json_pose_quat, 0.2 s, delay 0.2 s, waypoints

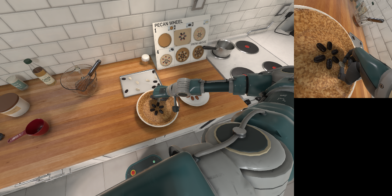R 416 -250 8, 19 -14 -97, 60 80 0, 8, tips 17 30 107, 18 62 108, 6 45 65, -10 43 57, -22 42 52. Base. Head -24 58. Camera 114 -34 615, 48 -21 -85, -41 -91 0
{"arm": {"position": [0.416, -0.250, 0.008], "rotation": [0.113, 0.312, 0.943, -0.038], "gripper": 0.008, "thumb": [0.017, 0.030, 0.107], "index": [0.018, 0.062, 0.108], "middle": [0.006, 0.045, 0.065], "ring": [-0.010, 0.043, 0.057], "little": [-0.022, 0.042, 0.052]}, "base": [0.000, 0.000, 0.000], "head": [-0.425, 1.016]}

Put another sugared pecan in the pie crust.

{"arm": {"position": [0.425, -0.255, 0.048], "rotation": [0.114, 0.313, 0.942, -0.039], "gripper": 0.012, "thumb": [0.017, 0.028, 0.107], "index": [0.018, 0.066, 0.108], "middle": [0.006, 0.044, 0.072], "ring": [-0.010, 0.040, 0.062], "little": [-0.021, 0.039, 0.058]}}
